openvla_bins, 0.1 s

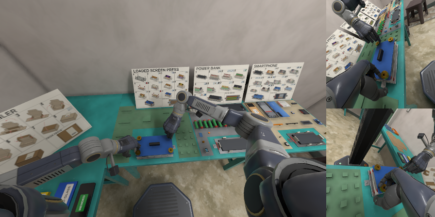R 57 155 644, 0 66 75, -57 62 -54, 17, tips 15 22 124, 17 64 124, 7 44 74, -10 40 66, -21 39 59. L -156 232 578, 0 65 76, -77 49 -42, 20, tips 15 -22 125, 14 -71 125, 6 -43 74, -10 -40 66, -21 -39 60. Base. Camera 666, 0 -65 -76

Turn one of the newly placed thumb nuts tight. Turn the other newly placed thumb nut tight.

125 126 129 128 128 128 62 128 128 128 127 129 127 128 128 128 128 128 128 128 128 128 131 131 126 128 128 128 67 128 128 128 128 127 128 128 128 128 128 128 128 128 128 128 128 128 128
